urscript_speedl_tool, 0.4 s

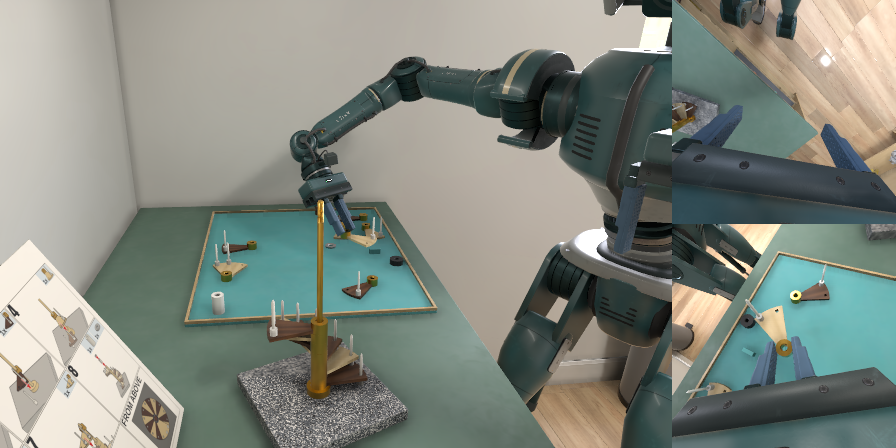R 27 419 1034, 46 75 -48, -72 0 -69, 22. L 353 212 453, 0 100 0, 63 0 -78, 110. Base. Camera 504, 1 37 93, 100 -2 0

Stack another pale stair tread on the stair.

speedl(in_tool([0.144, 0.179, -0.060, -0.22, 0.01, 0.25]), a=5) # right
rq_move(255) # right
speedl(in_tool([0.000, 0.000, 0.000, 0.00, 0.00, 0.00]), a=5) # left
rq_move(0) # left
set_base([0.000, 0.000, 0.000])
